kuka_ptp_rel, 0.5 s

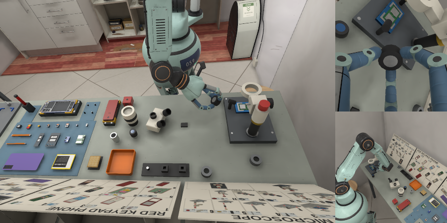R joints 49 37 120 72 55 -82, 396 -189 938, 52 52 -67, 81 -56 20, 32, tips 0 -25 146, 21 11 146, -21 11 146. Torso joints 311. Base. Camera 682 -597 1514, -52 33 -79, 67 74 -13

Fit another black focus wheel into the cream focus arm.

PTP_REL {A1 0.09, A2 18.26, A3 -14.80, A4 12.06, A5 32.56, A6 -18.67}
GRIP(17.5)
